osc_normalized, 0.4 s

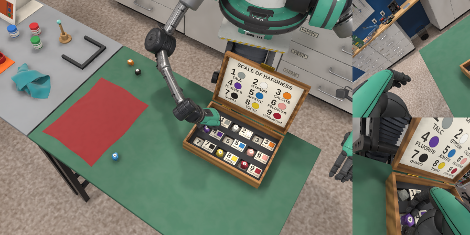R 404 -78 39, 1 0 -100, -68 74 -1, 23, tips 15 27 124, 24 64 125, 6 65 125, -10 42 56, -22 42 51. L 503 347 233, 1 0 -100, -98 18 -1, 96, tips 15 12 123, 21 -106 124, 4 -106 125, -13 -107 122, -28 -104 102. Base. Camera 1065 26 1122, -51 -18 -84, -33 95 0

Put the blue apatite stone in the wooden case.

[0.000, 0.000, 0.000, 0.000, 0.000, 0.000, 0.05, -0.001, -0.066, -0.001, 0.000, 0.073, 0.000, 0.000, 0.072, -0.001, 0.004, -0.013, 0.052, 0.004, -0.013, 0.032, 0.000, 0.000, 0.000, 0.000, 0.000, 0.000, -1.00, 0.000, 0.000, 0.000, 0.000, 0.000, 0.000, 0.000, 0.000, 0.000, 0.000, 0.000, 0.000, 0.000, 0.000, 0.000, 0.000, 0.000, 0.000]
